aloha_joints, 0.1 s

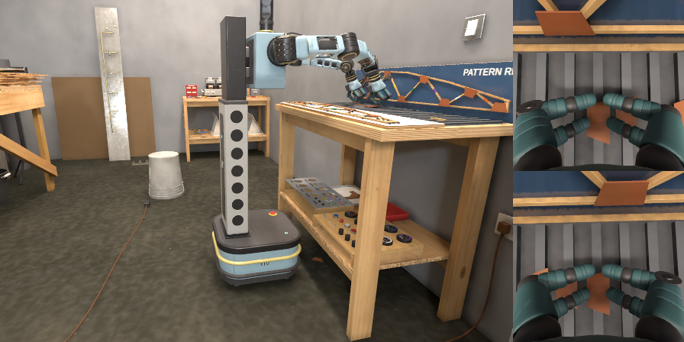R joints 97 1 -113 48 -89 61 -39, 677 -29 874, 42 -1 -91, -1 -100 0, 7, tips 19 -11 107, 19 12 107, -19 18 109, -19 -19 109. L joints 95 30 -106 67 -97 60 -49, 678 197 873, 42 0 -91, -1 -100 0, 7, tips 19 13 107, 19 -10 106, -19 -18 110, -19 18 109. Torso joints 623. Base. Camera -357 -1500 998, 23 93 -28, 97 -24 0
[1.658, 0.523, -1.842, 1.169, -1.697, 1.044, -0.861, 0.06, 0.019, 0.013, 0.107, 0.019, -0.010, 0.106, -0.019, -0.018, 0.110, -0.019, 0.018, 0.109, 1.684, 0.016, -1.976, 0.835, -1.557, 1.057, -0.674, 0.06, 0.019, -0.011, 0.107, 0.019, 0.012, 0.107, -0.019, 0.018, 0.109, -0.019, -0.019, 0.109, 0.623, 0.000, 0.000, 0.000]

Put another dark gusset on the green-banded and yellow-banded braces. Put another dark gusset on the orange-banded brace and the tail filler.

[1.698, 0.580, -1.832, 1.315, -1.696, 1.065, -0.879, 0.06, 0.019, 0.013, 0.107, 0.019, -0.011, 0.105, -0.019, -0.010, 0.105, -0.019, 0.010, 0.105, 1.783, 0.175, -2.012, 1.107, -1.592, 1.085, -0.480, 0.02, 0.019, -0.010, 0.107, 0.019, 0.009, 0.105, -0.019, 0.009, 0.105, -0.019, -0.010, 0.105, 0.623, 0.000, 0.000, 0.000]
